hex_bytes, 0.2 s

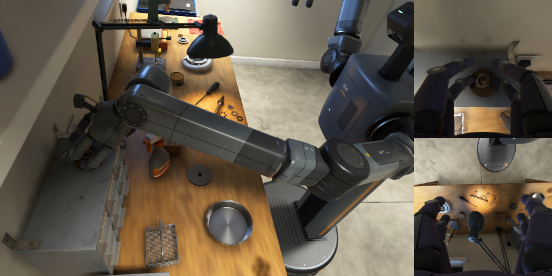R 311 257 915, -1 100 -1, 8 -1 -100, 151, tips 22 -87 176, 22 87 176, -22 87 176, -22 -87 176. L -259 526 420, -68 73 -5, -7 0 100, 32, tips 22 25 176, 22 -25 176, -22 -28 176, -22 28 176. Camera 811, 8 73 68, 99 -11 0

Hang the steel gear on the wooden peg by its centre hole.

800800800800800800000800800800800800800800800800800800800800800800800800800C9A80080080080080080080080D7F38007F37F3
